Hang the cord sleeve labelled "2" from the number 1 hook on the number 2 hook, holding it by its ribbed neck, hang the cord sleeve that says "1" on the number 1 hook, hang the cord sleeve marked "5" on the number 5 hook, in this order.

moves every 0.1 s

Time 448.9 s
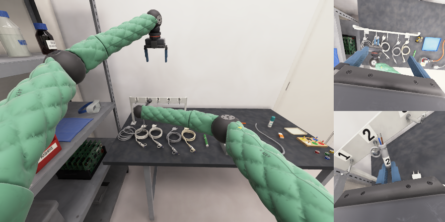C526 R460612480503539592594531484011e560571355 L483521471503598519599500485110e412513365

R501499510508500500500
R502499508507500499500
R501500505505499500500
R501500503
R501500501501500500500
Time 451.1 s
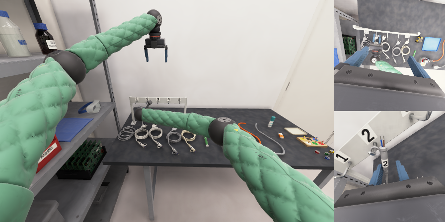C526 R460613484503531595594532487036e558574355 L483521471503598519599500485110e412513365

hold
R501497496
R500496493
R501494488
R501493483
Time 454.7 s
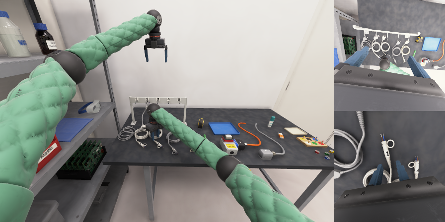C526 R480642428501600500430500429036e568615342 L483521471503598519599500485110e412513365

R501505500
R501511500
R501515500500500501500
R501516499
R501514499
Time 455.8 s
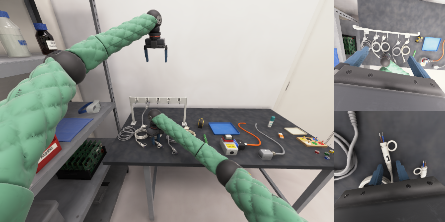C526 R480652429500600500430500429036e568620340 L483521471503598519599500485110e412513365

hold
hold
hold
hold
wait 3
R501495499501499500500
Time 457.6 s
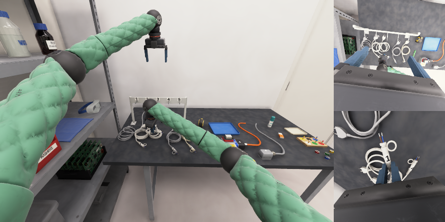C526 R476630433501598521472520406011e573605347 L483521471503598519599500485110e411513365

R490474511513471492500
R489474511513472490500e500472509
R489474511513472488500
R488475511513472487500
R488477511513473486500
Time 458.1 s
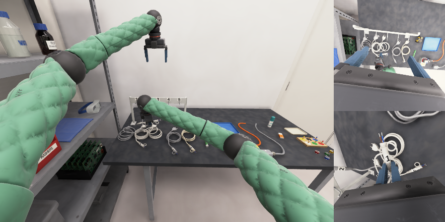C526 R470618440502590544528542413011e575590351 L483521471503598519599500485110e411514365

R487479512513474484500
R486483512513475483500
R485486513513476482500
R484488514513476481500
R484490514512478480500
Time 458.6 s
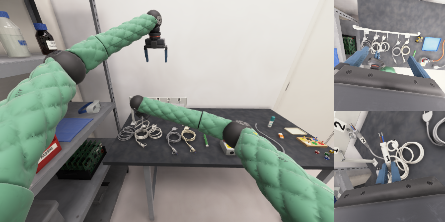C526 R462609448503576565576541449011e572576354 L483521471503598519599500485110e411513365

R484491514512479479500
R483492514513480477500
R483492514513480476500
R484492514512483477500
R484492514511485477500
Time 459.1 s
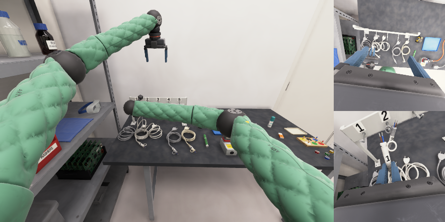C526 R452606457503556583600505493011e564564356 L483521471503598519599500485110e412513365

R484495515510487478500
R484496516510488480500
R486498515508491484500
R487498514506493487500
R489500511504495491500
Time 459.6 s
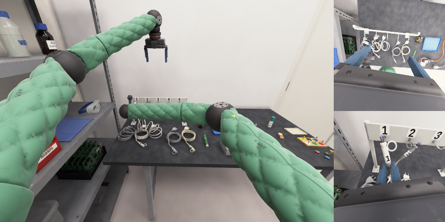C526 R444605465503542591596472509011e551557356 L484521471503598519599500485110e412513365

R493501509503497494500e477505498
R495500506502498496500
R497499503502499498500
hold
R500499499500500500500
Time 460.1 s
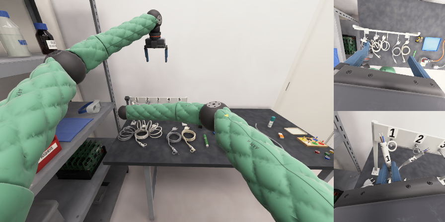C526 R440606470503537593592463512011e546556355 L484521471503598519599500485110e412513365

R501498499
hold
hold
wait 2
R501499500
R501499501
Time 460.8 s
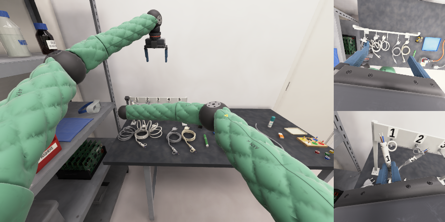C526 R440606470503537593592462512011e546557355 L484521471503598519599500485110e412513365

R501500502
R501501504
R501503506
R501504506
R501504505501500500500
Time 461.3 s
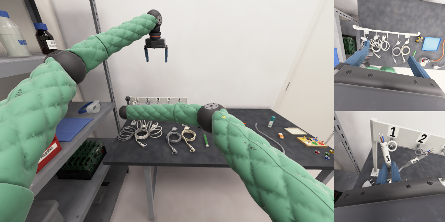C526 R440608473503537593592462512011e544558355 L484521471503598519599500485110e412513365

R501504505
R501503506501500500500
R501502507502500500500
R501501508
R501501508502500500500
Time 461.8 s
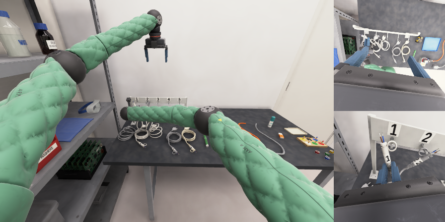C526 R441610477503535593592462511011e541561355 L484521471503598519599500485110e412513365

R501501507
R501501505
R502500503
hold
R501499499
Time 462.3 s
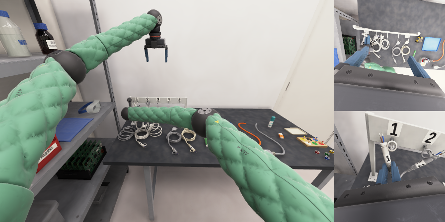C526 R441612481503534594592461511011e539563354 L484521471503598519599500485110e412513365

hold
hold
hold
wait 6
R501498498500500500525
hold
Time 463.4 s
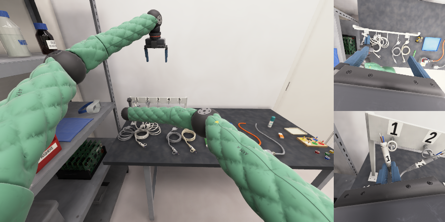C526 R441612481503534594592461511011e538563354 L484521471503598519599500485110e412513365

hold
hold
hold
hold
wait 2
R502497498
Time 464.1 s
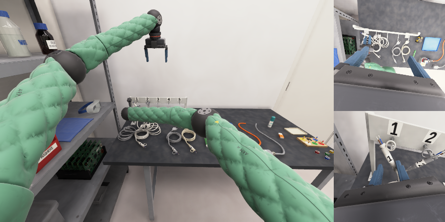C526 R441612481503534594592461511036e538563354 L484521471503598519599500485110e412513365

R503496497
R504494494
R505493489
R507491485500500502500
R508490481499501503500
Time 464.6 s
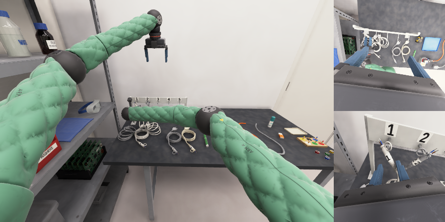C526 R443610477503534594592462511036e544561355 L484521471503598519599500485110e412513365

R510490477496502506500
R511491475494504510500e518502501
R516493475491506515500e523505501
R518496475489508519500e523510501
R522497476486511523500e526519500
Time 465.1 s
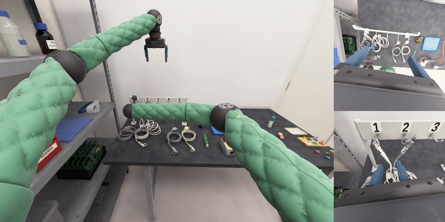C526 R449607464502546589599485506036e559559356 L484521471503598519599500485110e412513365

R523499477484514526500e525523499
R525501479483517526500
R525500479483518525500
R526500478482520524500
R526501477482522522500 L501498498
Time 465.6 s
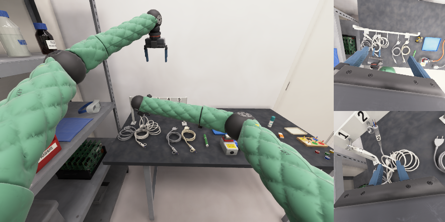C526 R461606454499569573594525478036e575569355 L483521471503598519599500485110e412513365

R526503477484523520500
R526504477485525519500
R527506477485527519500
R527507477486528517500
R528509478487529515500
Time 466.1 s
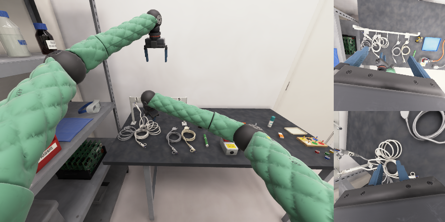C526 R476609441498587549555542428036e585582351 L483521471503598519599500485110e412513365

R527509477488530514500e511525492
R528510477489531513500e511524492
R528510477489533512500
R527510477489532511500
R527511477488532510500
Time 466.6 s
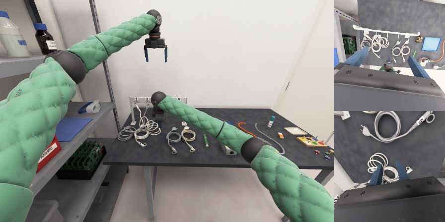C526 R488614431499594533502533406036e593595346 L483521471503598519599500485110e411513365

R526514478489532508500
R524519480489532506500e510517491
R522524481489531505500e514507493
R520527483490530504500e515501495
R517531485491528503500e511508493
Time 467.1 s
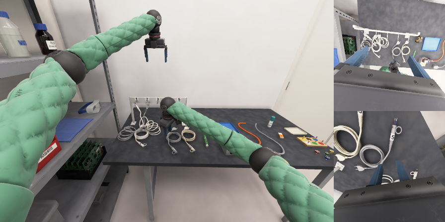C526 R502627419500599512440510420036e601602341 L483521471503598519599500485110e411513365

R513531488492525502500
R509527491494520501500
R507523492495516501500e500510496
R505514494497510500500e503498500
R504508496498506500500e501495502
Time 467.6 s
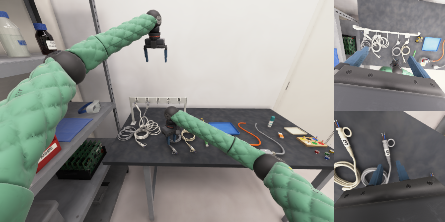C526 R506640415500600501417501444036e605607338 L483521471503598519599500485110e411514365

R502502498499503500500e498497502
hold
R501498499
hold
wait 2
R501502499500500501500
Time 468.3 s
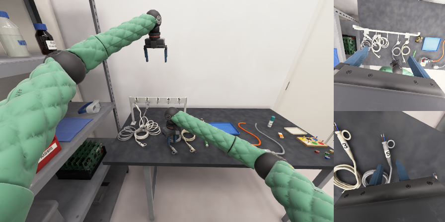C526 R507642415500600500415500447036e605606338 L483521471503598519599500485110e411513365

R500505499
R500511500
R500514500
R501516500
R501514499 L501498498
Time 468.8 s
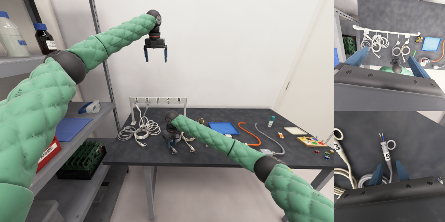C526 R507649415500600500415500447036e605609337 L483521471503598519599500485110e411513365

R501511499
R501505499
hold
R500499499
R500499499500500500464
hold
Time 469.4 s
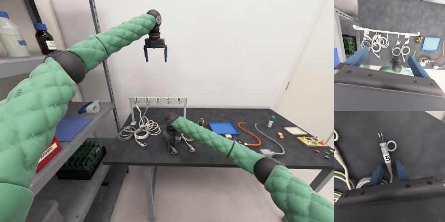C526 R507652415500600500415500447036e605611336 L483521471503598519599500485110e411513365

hold
hold
hold
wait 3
R501496499501499500500
R501492499501498500500
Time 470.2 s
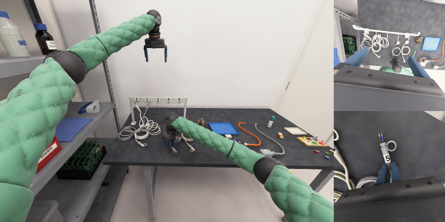C526 R507652415500600500415500447011e605611336 L483521471503598519599500485110e411514365

R501485499502496500500
R501480500503494500500
R501475502505490500500
R501472504506486499500
R502470507508481498500
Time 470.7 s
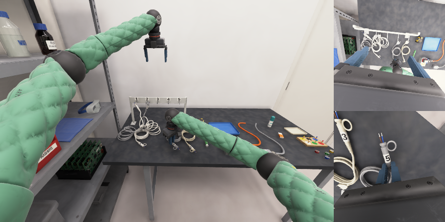C526 R507641417500600507425505434011e607605338 L483521471503598519599500485110e411513365

R503471509509478497500e506477506
R504471511511475496500e508475506
R505472513512473495500
R505475513512472493500
R505474515513472491500
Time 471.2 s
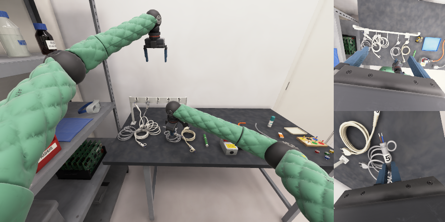C526 R509627423501596527464526410011e613592340 L483521471503598519599500485110e411513365

R505475515513472490500
R505475514513472489500
R505475515513472488500
R506477515512474486500
R506479516512475485500e504478502
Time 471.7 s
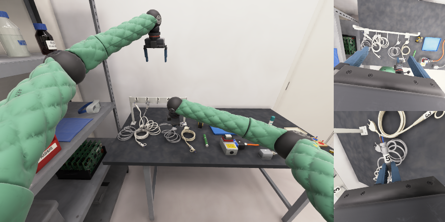C526 R511615432502587549519548414011e619579340 L483521471503598519599500485110e411513365

R506482517513475484500e505478501
R506485518513475482500
R507489518512477481500
R507490519513477480500
R507491520513478480500
